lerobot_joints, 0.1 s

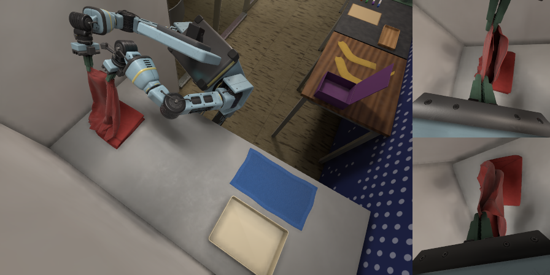R joints 135 45 -73 81 -82 88 -75, 617 -247 1168, 39 34 -86, -80 -34 -50, 3. L joints 135 -2 -70 78 68 -90 4, 558 -122 1177, 59 -26 -76, -80 -33 -51, 4. Torso joints 380. Base. Camera 547 675 1907, -27 -33 -90, -83 56 4
{"right_j1.pos": 135.2, "right_j2.pos": 44.6, "right_j3.pos": -73.1, "right_j4.pos": 80.9, "right_j5.pos": -81.7, "right_j6.pos": 88.5, "right_j7.pos": -75.3, "right_grip.pos": 3, "left_j1.pos": 135.4, "left_j2.pos": -2.0, "left_j3.pos": -69.9, "left_j4.pos": 78.2, "left_j5.pos": 68.4, "left_j6.pos": -90.0, "left_j7.pos": 3.7, "left_grip.pos": 3, "t1.pos": 380.3, "forward.pos": 0.0, "left.pos": 0.0, "turn_left.pos": 0.0}

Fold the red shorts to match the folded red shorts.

{"right_j1.pos": 136.6, "right_j2.pos": 45.1, "right_j3.pos": -74.0, "right_j4.pos": 81.5, "right_j5.pos": -79.2, "right_j6.pos": 93.4, "right_j7.pos": -74.1, "right_grip.pos": 4, "left_j1.pos": 134.8, "left_j2.pos": -2.5, "left_j3.pos": -67.6, "left_j4.pos": 79.4, "left_j5.pos": 71.4, "left_j6.pos": -92.0, "left_j7.pos": 6.6, "left_grip.pos": 0, "t1.pos": 380.0, "forward.pos": 0.1, "left.pos": 0.0, "turn_left.pos": 0.0}
